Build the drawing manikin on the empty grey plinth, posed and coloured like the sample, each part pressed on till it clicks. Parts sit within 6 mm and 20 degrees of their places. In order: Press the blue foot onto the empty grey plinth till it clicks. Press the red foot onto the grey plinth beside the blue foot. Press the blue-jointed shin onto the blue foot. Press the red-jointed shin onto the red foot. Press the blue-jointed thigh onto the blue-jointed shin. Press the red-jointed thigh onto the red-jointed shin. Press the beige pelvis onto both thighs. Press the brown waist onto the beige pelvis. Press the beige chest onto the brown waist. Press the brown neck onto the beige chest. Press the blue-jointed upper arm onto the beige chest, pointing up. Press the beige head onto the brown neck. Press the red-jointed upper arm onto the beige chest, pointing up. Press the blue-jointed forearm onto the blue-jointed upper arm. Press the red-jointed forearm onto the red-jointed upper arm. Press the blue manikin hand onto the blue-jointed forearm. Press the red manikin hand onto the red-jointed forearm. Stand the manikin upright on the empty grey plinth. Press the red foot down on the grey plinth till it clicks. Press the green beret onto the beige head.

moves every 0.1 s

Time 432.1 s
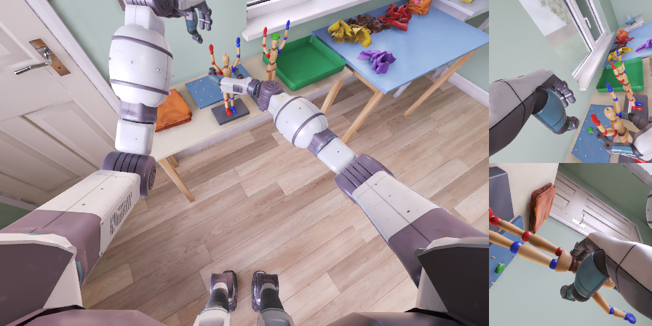C562 R485642437468505595406491468061t521517653i533598654m509599654e585623299 L467600433511595531468533411035t521470653i534415655m509414654e427620306

L538491494482499506500e507465533
L535501494483498505500e506469527
L526513495487499504500e504480517
L517522497490499503500e506492508
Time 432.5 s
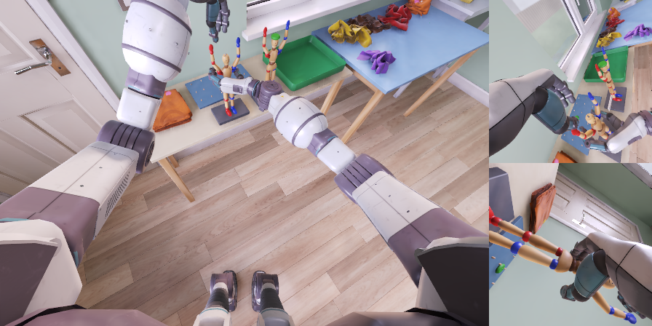C562 R485643437468505595406491468061t521517653i533598654m509599654e584623299 L482599430501600506469506405035t521470653i534415655m509414654e429607317

L509524498494500501500
L504518500
L500509500500500500500
hold
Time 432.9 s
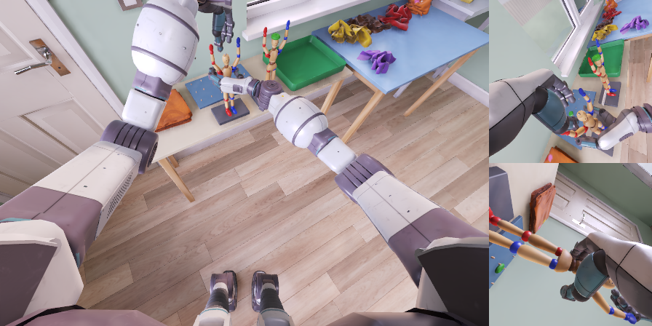C562 R485642437468505595406491468061t521517653i533598654m509599654e585623299 L485607429500600500469500405035t521470653i534415655m509414654e431608317

hold
hold
hold
L502503499
L503507498
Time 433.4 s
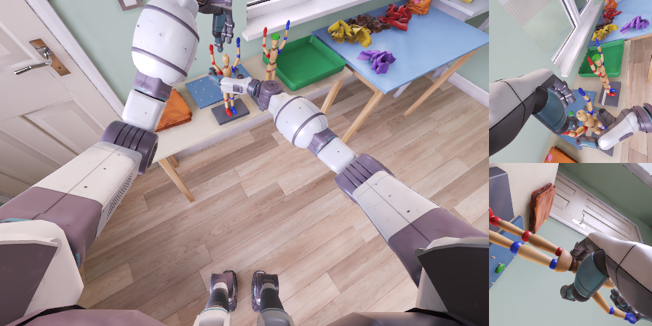C562 R485642437468505595406491468061t521517653i533598654m509599654e585623299 L485607429500600501469500405035t521470653i534415655m509414654e431609317

L504514498
L503520498
L502522499
L500519500
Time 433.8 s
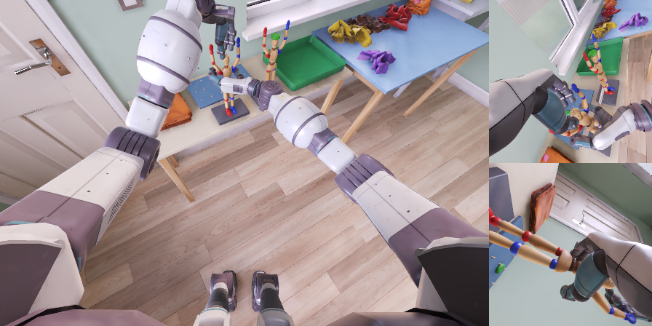C562 R485642437468505595406491468061t521517653i533598654m509599654e585623299 L486614428500600500469500405035t521470653i534415655m509414654e431612314

L499514500
L499511500
L500506500
L501503500
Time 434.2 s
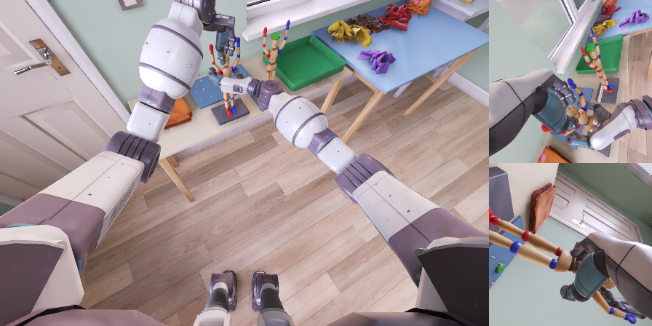C562 R485642437468505595406491468061t521517653i533598654m509599654e585623299 L486619428500600500469500405035t521470653i534415655m509414654e431614312

L501502500
hold
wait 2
Lt500496500i500503500m500503500
L499499499t500494500i500505500m500505500
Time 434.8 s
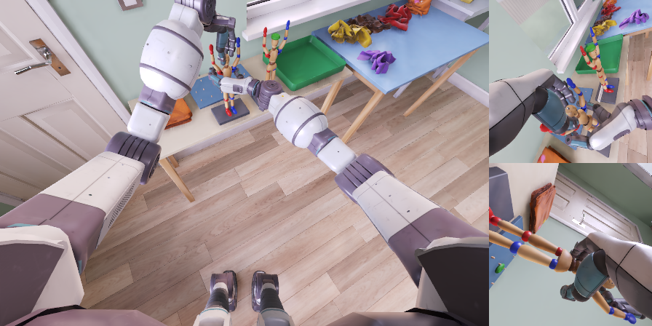C562 R485642437468505595406491468061t521517653i533598654m509599654e585623299 L486619428500600501469500405034t521469653i534415655m509415654e431614312

Lt500494500i500505500
Lt500495500i500505500m500505500
Lt500496500i500505500m500505500
Lt500496500i500505500m500505500
